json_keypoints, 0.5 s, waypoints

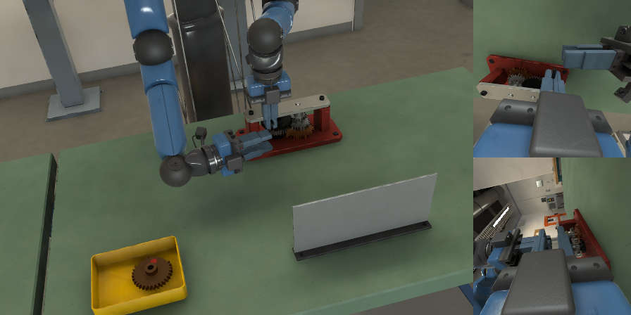R 477 -123 109, 13 99 0, 0 0 -100, 24. L 444 -86 130, 0 0 -100, -32 -95 0, 5. Base. Camera 1275 -585 807, -70 34 -63, 50 86 -10
{"right": {"points": [461.0, -241.6, 108.7, 477.0, -122.7, 130.8, 477.1, -122.6, 86.8]}, "left": {"points": [443.9, -85.8, 250.0, 439.8, -97.8, 130.1, 447.7, -74.3, 130.0]}, "base": [0.0, 0.0, 0.000]}

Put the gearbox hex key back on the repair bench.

{"right": {"points": [462.4, -233.5, 108.1, 478.7, -114.6, 130.0, 478.6, -114.6, 86.0]}, "left": {"points": [520.7, -32.7, 219.9, 518.9, -42.9, 99.9, 521.8, -23.1, 99.8]}}
